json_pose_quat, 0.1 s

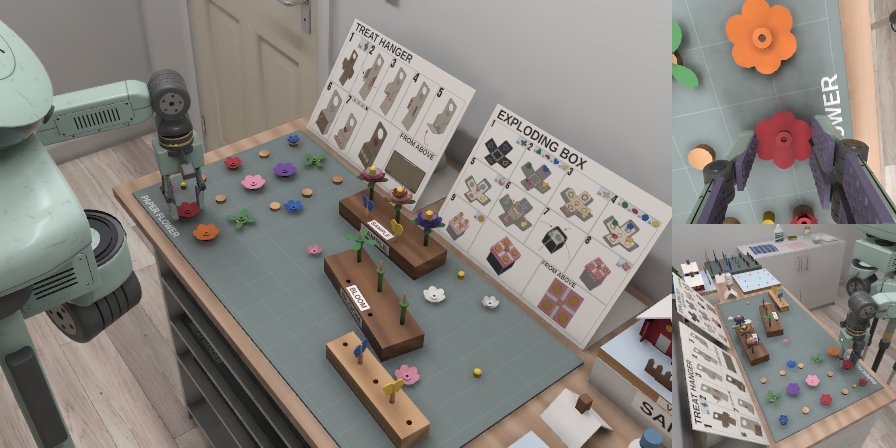R 497 269 39, 0 0 -100, -98 20 0, 42. Base. Camera 78 -826 955, 44 62 -65, 82 -57 1
{"arm": {"position": [0.497, 0.269, 0.039], "rotation": [0.001, 0.633, -0.774, 0.002], "gripper": 0.042}, "base": [0.000, 0.000, 0.000]}

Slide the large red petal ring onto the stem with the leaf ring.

{"arm": {"position": [0.497, 0.269, 0.053], "gripper": 0.040}}
